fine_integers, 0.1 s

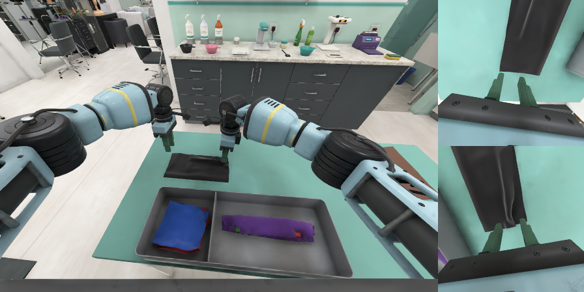R 587 -23 874, -8 11 -99, 99 -10 -9, 38. L 624 202 888, -18 1 -98, -98 11 18, 31. Base. Head 0 46. Camera 178 0 1348, 70 0 -72, 0 -100 0
58665,-2252,87360,-22378,-20057,-179,3759,62449,20156,88842,20082,-22373,-1876,3090,0,0,0,-8,8007

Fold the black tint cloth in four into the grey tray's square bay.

58024,-2173,89260,-22422,-20150,-746,3759,62208,20077,90149,20180,-22516,-1336,3490,-1,0,0,-11,8007
